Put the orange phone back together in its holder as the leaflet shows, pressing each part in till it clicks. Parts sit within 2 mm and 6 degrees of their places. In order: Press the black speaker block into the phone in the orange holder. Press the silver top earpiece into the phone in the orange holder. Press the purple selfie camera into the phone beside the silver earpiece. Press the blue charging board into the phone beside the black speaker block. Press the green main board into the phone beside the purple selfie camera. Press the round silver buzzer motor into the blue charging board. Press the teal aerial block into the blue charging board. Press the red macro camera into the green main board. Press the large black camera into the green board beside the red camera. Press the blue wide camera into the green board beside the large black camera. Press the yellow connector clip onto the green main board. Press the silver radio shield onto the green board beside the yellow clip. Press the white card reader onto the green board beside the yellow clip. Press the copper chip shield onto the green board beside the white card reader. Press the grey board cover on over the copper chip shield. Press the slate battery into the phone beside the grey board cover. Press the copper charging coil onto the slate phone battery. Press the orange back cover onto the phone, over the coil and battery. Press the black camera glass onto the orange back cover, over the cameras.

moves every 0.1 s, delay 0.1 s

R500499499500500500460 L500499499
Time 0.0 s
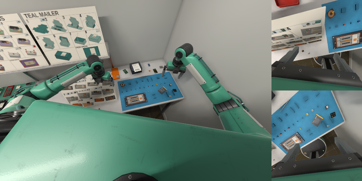C561 R566637356500600500599500483110e619612284 L444648345501600500599499483110e367605293 E509561

R503504500500503500460e502497501
R506511503500507500460e507494500
R511519507500512500460e510491499
R516527510500517500500e508493498
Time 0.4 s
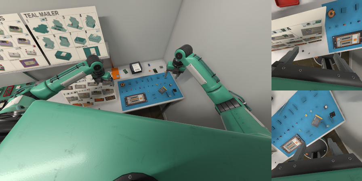C561 R568643358500600499596500474046e621610284 L444648345501600500599499483110e367605293 E509561

R524532515501522500500e503500496
R528542516501525500500e495510495
R528547516501527500500e490514496
R504500500500501500500
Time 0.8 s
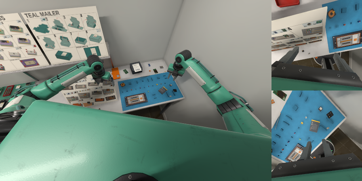C561 R573651361500600500590500456033e623611283 L445648345501600500599499483110e369605293 E509561

R505501500
hold
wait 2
R502500499
Re494505501
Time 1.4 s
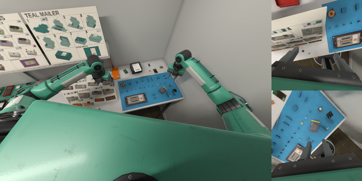C561 R574651362500600500589500455033e623611283 L445648345501600500599499483110e369605293 E509561

Re491509500
hold
hold
hold
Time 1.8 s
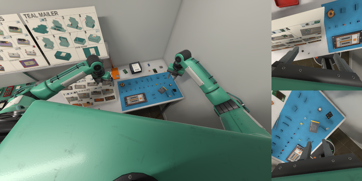C561 R573652362500600499589500455033e619613283 L444648345501600500599499483110e366605293 E509561

hold
hold
hold
R500499499e489511499
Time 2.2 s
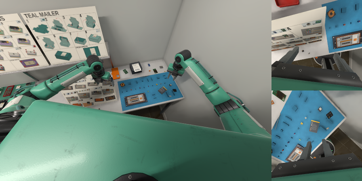C561 R573651362500600500589500455033e620613283 L444648345501600500599499483110e367605293 E509561

Re480520497
Re478522496
Re478519497
hold
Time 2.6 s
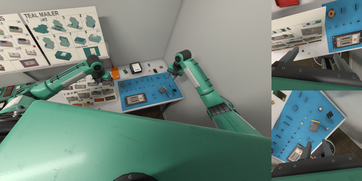C561 R573651362500600500589500455033e613620281 L444648345501600500599499483110e367605293 E509561

hold
hold
hold
hold
R504506501500504500500e502498501
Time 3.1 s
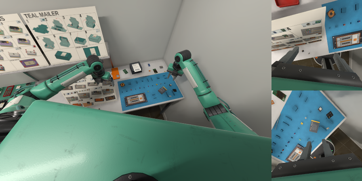C561 R573651362500600500589500455033e610622280 L444648345501600500599499483110e367605293 E509561

R508513504500508500500e505496501
R513522508500513500500e501499500
R517529511501518500500e495504499
R519537513501522500500e491507499
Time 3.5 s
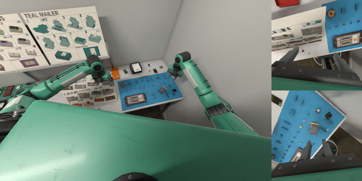C561 R576657364500600499583500445033e611622280 L444648345501600500599499483110e367605293 E509561

R522542516501525500500
R524544517501527500500
R524544517501527499500 L500499499
R523544516501526499500
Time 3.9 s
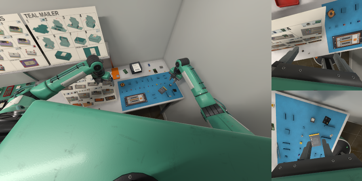C561 R587678372500600499553500415033e605625282 L444648345501600500599499483110e367605293 E509561

R521543515501524500500
R516538512501519500500
R512530508501513499500
R507522503501508499500
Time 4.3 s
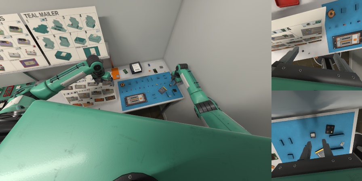C561 R594695378499600499525499403033e599625286 L444648345501600500599499483110e367605293 E509561

R503514501
R501507500
hold
hold
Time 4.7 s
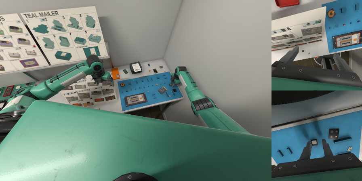C561 R596702380500600500519500402033e595624289 L444648345501600500599499483110e367605293 E509561

hold
hold
R501499498
R501499497
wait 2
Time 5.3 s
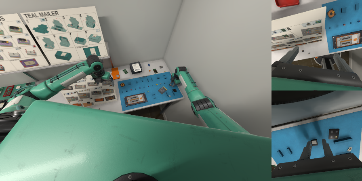C561 R596702379500600500519500402033e596624288 L444648345501600500599499483110e367605293 E509561

hold
R497501503
R494504506
R495507504
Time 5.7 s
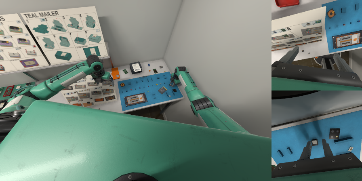C561 R595703381500600500519500402033e595624290 L444648345501600500599499483110e367605293 E509561

R498508501
R499504499501500501500
R501500498
hold
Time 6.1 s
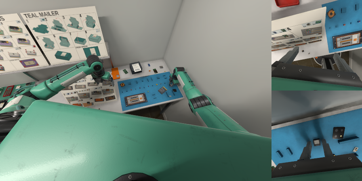C561 R594706381499600500519500402033e592623292 L444648345501600500599499483110e367605293 E509561

hold
R500499500
R499500500500500500466
hold
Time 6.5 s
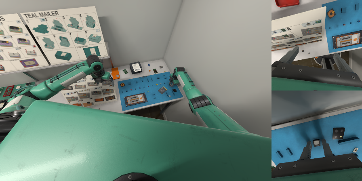C561 R594706382499600500519501402021e592622292 L444648345501600500599499483110e367605293 E509561

hold
R501499498
R501498498
R500491498
R498482498
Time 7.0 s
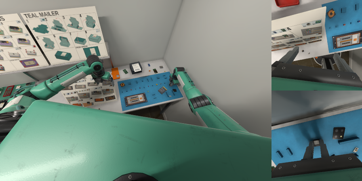C561 R594706382499600500519500402020e592622292 L444648345501600500599499483110e367605293 E509561

R488476495
R475475490500499500500
R461482484
R451490481
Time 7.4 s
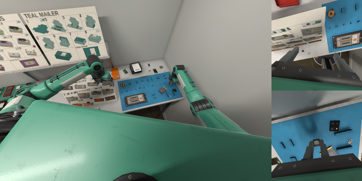C561 R588697380500600501519501402020e594626287 L444648345501600500599499483110e367605293 E509561

R445496480
R445499479
R445500479500499500500
R446499479
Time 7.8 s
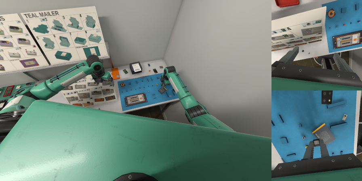C561 R566694371500600501519501402020e588634280 L444648345501600500599499483110e367605293 E509561

R446499479
R446499479500499501500e477508495
R446499479e476506496
R447500480e473506496
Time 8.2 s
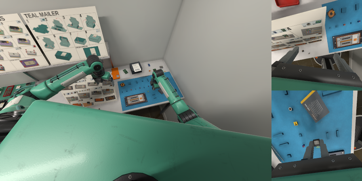C561 R539694362500600501521501402020e575640275 L444648345501600500599499483110e367605293 E509561

R446500479e471505497
R447499479499499500500
R446498479
R446499480
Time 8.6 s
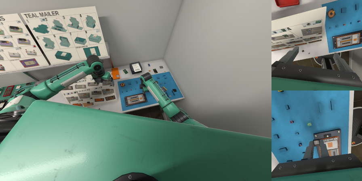C561 R517694354500600500521500402020e566641274 L444648345501600500599499483110e367605293 E509561

R447500479
R449500479501499500500e475497501
R457502483e487494510
R466506487e492492514
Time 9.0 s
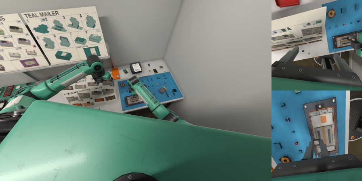C561 R491695344500600501522501403020e552641274 L444648345501600500599499483110e368605293 E509561

R479510491e494494509
R491510495e497495507
R498506497e500497505
R500501499500500501500
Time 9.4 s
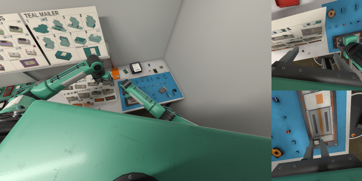C561 R483699341500600501522501403020e550639276 L444648345501600500599499483110e368605293 E509561

R501499499
hold
hold
hold
R501503499
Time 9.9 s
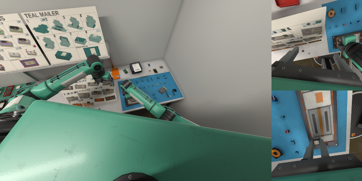C561 R483699341499600500522501403020e551639276 L444648345501600500599499483110e368605293 E509561

R502507500500499499500
R501508499
R501506499
R501506499e499498504
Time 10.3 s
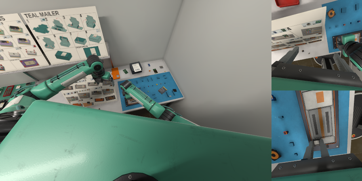C561 R483702342500600500523500403020e550639277 L444648345501600500599499483110e368605293 E509561

R501508499e501497506
R502509499
hold
hold
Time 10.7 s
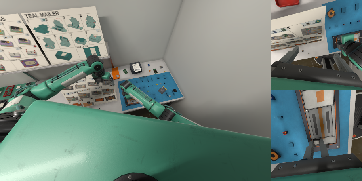C561 R482702342500600501523500403020e550638279 L444648346501600500599499483110e367605294 E509561

R501503498
R501499498
R501498498
R501497498
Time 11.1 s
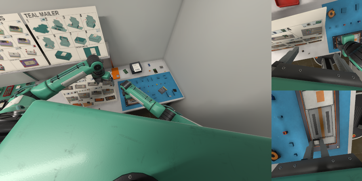C561 R483702341500600500523500403020e551638277 L444648345501600500599499483110e368605293 E509561

hold
hold
hold
R501497499500500500510
R501497499500500500505
